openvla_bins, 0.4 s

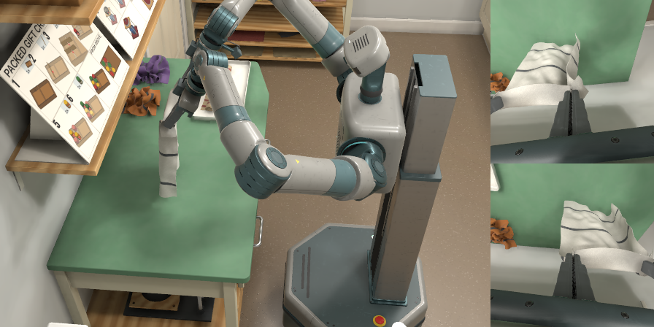R -197 -225 1777, -52 65 55, -7 61 -79, 2. L -214 -116 1662, -50 51 70, -13 75 -65, 3. Base. Camera 2195, -2 -73 -69

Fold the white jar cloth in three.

128 128 128 128 128 128 6 128 128 128 128 128 128 7 128 128 128
